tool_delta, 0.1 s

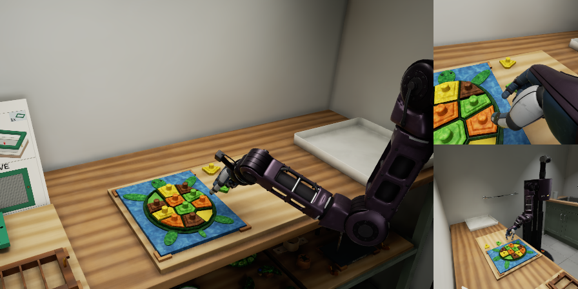R 21 593 933, -58 81 12, 21 1 98, 15, tips 12 20 105, 13 59 105, 6 37 62, -8 34 55, -18 33 50. Base. Camera 679, 2 45 89, 100 -4 0

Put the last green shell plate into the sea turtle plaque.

R488549492509501487500t500499500i500500500m500500500r500500500l501500500 B500500500
